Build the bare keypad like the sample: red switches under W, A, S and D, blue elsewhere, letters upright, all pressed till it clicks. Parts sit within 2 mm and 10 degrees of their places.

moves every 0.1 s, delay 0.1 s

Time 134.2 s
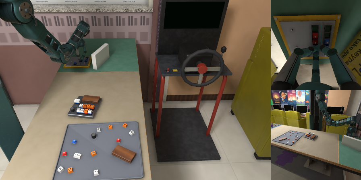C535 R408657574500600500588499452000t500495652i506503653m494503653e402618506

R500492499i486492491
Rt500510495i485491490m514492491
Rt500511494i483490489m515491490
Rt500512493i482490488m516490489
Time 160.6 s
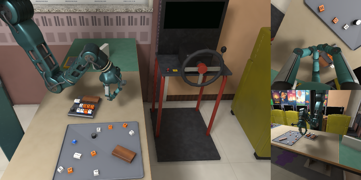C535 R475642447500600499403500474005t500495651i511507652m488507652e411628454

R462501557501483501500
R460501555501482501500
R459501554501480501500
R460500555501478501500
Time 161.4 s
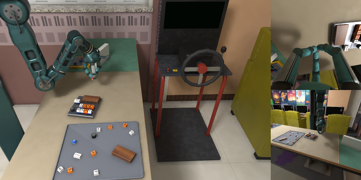C535 R446642494500600499434499425004t500495651i511507652m488507652e392632464

R458501554501474501500
R455500551501474501500
R456500551502476501500
R460501553502477501500
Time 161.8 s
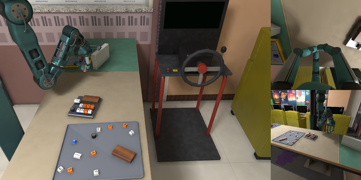C535 R429642516501600499465499406004t500495651i511507652m488507652e391632467

R467501558501480501500
R474500563501483501500
R480500566501487501500
R484501567501489501500
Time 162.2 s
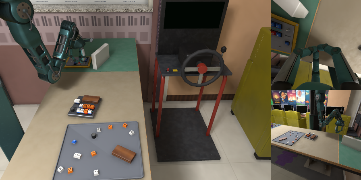C535 R417642539500600499491499400004t500495651i511507652m488507652e394631478

R490501567501492501500
R495503568501495500500
R501508566501497500500
R505514561
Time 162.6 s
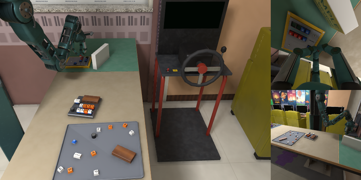C535 R414643566500600499501499400004t500495651i511507652m488507652e397625496

R507518547
R507520533
R505521520
R503520512m505498498
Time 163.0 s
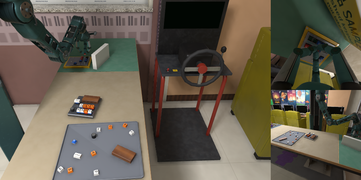C535 R416650584500600498501498400004t500495651i511507652m488507652e399618508

R502516505
R501512502t500499500i495498498m504499499
R501507500
R500504500m504498498
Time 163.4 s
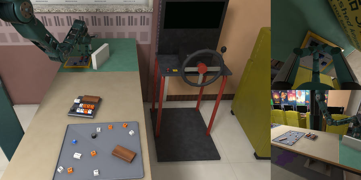C535 R417656586500600499501499400005t500495651i511506652m488507653e399618508

R500502500i496498498
Rt500501500
hold
hold
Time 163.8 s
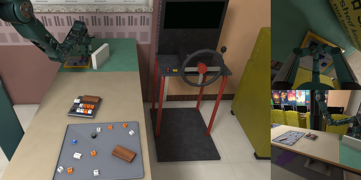C535 R417657586500600500501500400005t500495651i511506652m488507652e399618508

hold
R500502499
R500504499501499500500
R500505499
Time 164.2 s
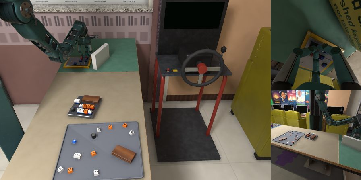C535 R417658586500600500501500400005t500495651i511506652m488507652e399618508

R500504500
R500504500
R500504500
hold
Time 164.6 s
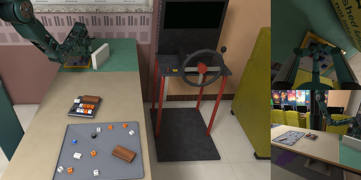C535 R417659586500600501502501400005t500495651i511506652m488507652e399619507

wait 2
Ri499499500m501499500
Rt500499500i501500500m499500500
Rt500498500i501501500m499501500
Rt500497500i502501500m498501500
Rt500497500i503502500m497502500
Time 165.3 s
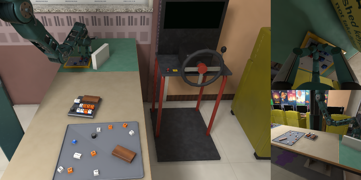C535 R417659586500600501502501400007t500494651i512507652m487507652e399619507

Rt500493500i505503500m495503500
Rt500492501i506503501m494503501
Rt500493501i506503501m494503501
Rt500496501i501500501m499500501
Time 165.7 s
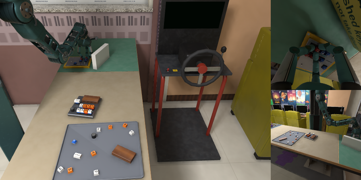C535 R417660586500600500502500400019t500486651i516509652m483510652e399619507

R500499500i498499500m502499500
R500495500m504498500
R500491500
R500489500
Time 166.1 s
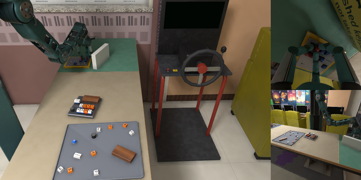C535 R417659586500600501502501400019t500483652i516509652m484509652e399619507

R500491500
R500494500
hold
R500500500
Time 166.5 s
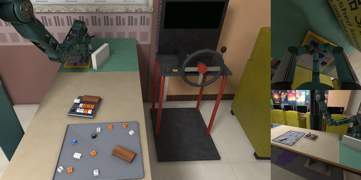C535 R417655586500600501502501400018t500483652i515509652m485509652e399618507

hold
Rt500502500i498499500m502499500
R500500497t500504500i496498500m504498500
R500500494
R500501494t500504500i496498500m504498500
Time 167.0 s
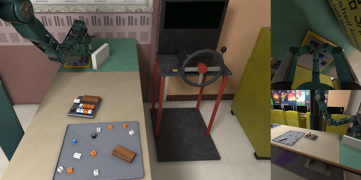C535 R417656585500600500502500400013t500486652i513508652m487507652e399618507

Rt500504500i496498500m504497500
R500502500t500504500i496498500m504497500
Rt500504500i496498500m505497500
R500505500t500504500i496497500m505497500
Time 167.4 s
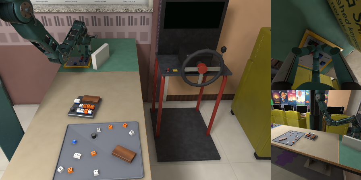C535 R417656584500600501502501400003t500491652i509505653m492505653e399619506

R500508500t500504500i496497500
R500509499t500502499i497498498m504498498
R500510499t500504498i494497497m506497497
R501510500499500500500i494497496
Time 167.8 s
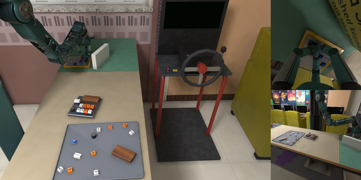C535 R417657584500600501502501400000t500492653i508505654m493504653e399619506

R501510500
hold
R501508500
R501502500
R501496500
